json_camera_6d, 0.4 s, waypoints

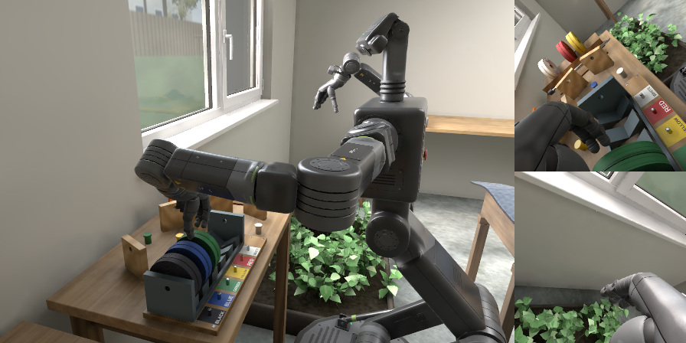R 304 -281 1516, -1 94 33, -63 -26 73, 96, tips 15 -12 123, 21 106 124, 4 106 125, -13 107 122, -28 104 102. L -141 129 785, -4 92 39, -27 36 -89, 35, tips 15 -21 124, 24 -70 125, 6 -71 125, -10 -43 55, -22 -42 51. Base. Camera 534, 1 -94 -33
{"right": {"position": [0.304, -0.281, 1.516], "rotation": [-0.779, 0.198, -0.595, -0.627, -0.261, 0.734], "gripper": 0.096, "thumb": [0.015, -0.012, 0.123], "index": [0.021, 0.106, 0.124], "middle": [0.004, 0.106, 0.125], "ring": [-0.013, 0.107, 0.122], "little": [-0.028, 0.104, 0.102]}, "left": {"position": [-0.141, 0.129, 0.785], "rotation": [0.961, 0.137, -0.238, -0.273, 0.365, -0.890], "gripper": 0.035, "thumb": [0.015, -0.021, 0.124], "index": [0.024, -0.070, 0.125], "middle": [0.006, -0.071, 0.125], "ring": [-0.010, -0.043, 0.055], "little": [-0.022, -0.042, 0.051]}, "base": [0.000, 0.000, 0.000]}

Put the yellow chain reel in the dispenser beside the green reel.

{"right": {"position": [0.305, -0.281, 1.516], "rotation": [-0.779, 0.197, -0.595, -0.627, -0.261, 0.734], "gripper": 0.096, "thumb": [0.015, -0.012, 0.123], "index": [0.021, 0.106, 0.124], "middle": [0.004, 0.106, 0.125], "ring": [-0.013, 0.107, 0.122], "little": [-0.028, 0.104, 0.102]}, "left": {"position": [-0.098, 0.060, 0.922], "rotation": [0.988, -0.003, 0.154, 0.144, 0.378, -0.914], "gripper": 0.035, "thumb": [0.015, -0.021, 0.124], "index": [0.024, -0.071, 0.125], "middle": [0.006, -0.072, 0.125], "ring": [-0.010, -0.040, 0.064], "little": [-0.022, -0.040, 0.058]}, "base": [0.000, 0.000, 0.000]}
